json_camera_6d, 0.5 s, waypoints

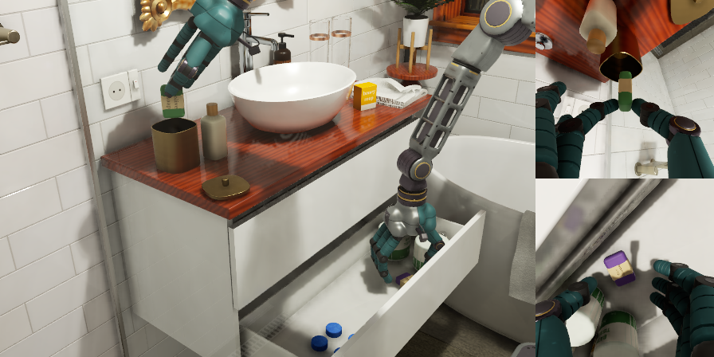R 428 271 1780, 4 89 45, -99 9 -9, 111, tips 0 -71 232, 37 68 235, 0 68 235, -37 67 235. L -221 -225 1363, -59 77 26, 9 39 -92, 21, tips 0 27 231, 37 -125 232, 0 -23 234, -37 -125 232. Camera 1104, -3 -90 -44
{"right": {"position": [0.428, 0.271, 1.780], "rotation": [0.124, 0.443, -0.888, -0.992, 0.091, -0.093], "gripper": 0.111, "thumb": [0.000, -0.071, 0.232], "index": [0.037, 0.068, 0.235], "middle": [0.000, 0.068, 0.235], "ring": [-0.037, 0.067, 0.235]}, "left": {"position": [-0.221, -0.225, 1.363], "rotation": [0.804, 0.515, 0.297, 0.092, 0.385, -0.918], "gripper": 0.021, "thumb": [0.000, 0.027, 0.231], "index": [0.037, -0.125, 0.232], "middle": [0.000, -0.023, 0.234], "ring": [-0.037, -0.125, 0.232]}}

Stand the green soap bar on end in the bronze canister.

{"right": {"position": [0.428, 0.271, 1.780], "rotation": [0.124, 0.443, -0.888, -0.992, 0.091, -0.093], "gripper": 0.099, "thumb": [0.000, -0.065, 0.232], "index": [0.037, 0.063, 0.235], "middle": [0.000, 0.063, 0.235], "ring": [-0.037, 0.062, 0.235]}, "left": {"position": [-0.222, -0.206, 1.363], "rotation": [0.799, 0.524, 0.296, 0.080, 0.394, -0.916], "gripper": 0.007, "thumb": [0.000, 0.020, 0.229], "index": [0.037, -0.124, 0.232], "middle": [0.000, -0.011, 0.230], "ring": [-0.037, -0.124, 0.232]}}
